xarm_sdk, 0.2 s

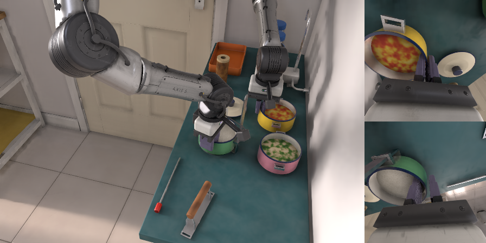R 361 -180 51, 0 0 -100, 7 -100 0, 20. L 412 45 49, 0 0 -100, -94 -34 0, 6. Base. Camera 653 -719 681, -43 60 -67, 81 59 1
right.set_servo_cartesian([361.1, -179.5, 51.5, -179.9, 0.2, 3.7])
right.set_gripper_position(180)
left.set_servo_cartesian([412.1, 45.2, 49.2, 180.0, -0.1, -70.0])
left.set_gripper_position(54)
base.move(0.0, 0.0, 0.0)

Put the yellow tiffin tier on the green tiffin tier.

right.set_servo_cartesian([362.1, -180.2, 70.9, -179.9, 0.1, 3.7])
right.set_gripper_position(234)
left.set_servo_cartesian([412.5, 45.0, 69.0, 180.2, -0.1, -70.1])
left.set_gripper_position(0)
base.move(-0.1, 0.0, 0.0)
